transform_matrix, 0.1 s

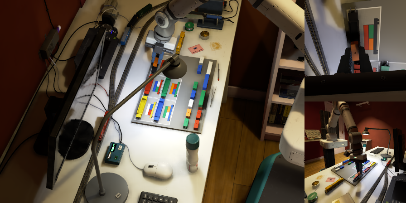R 722 -72 51, 20 5 -98, -96 -20 -20, 14. Base. Camera 68 1209 1421, 31 -59 -75, -90 -43 -4
matrix: 0.209 -0.958 0.198 0.722 -0.978 -0.204 0.050 -0.072 -0.007 -0.204 -0.979 0.051; gripper: 0.014
base: 0.000 0.000 0.000

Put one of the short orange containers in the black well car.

matrix: 0.209 -0.956 0.204 0.724 -0.978 -0.204 0.049 -0.072 -0.005 -0.209 -0.978 0.051; gripper: 0.011
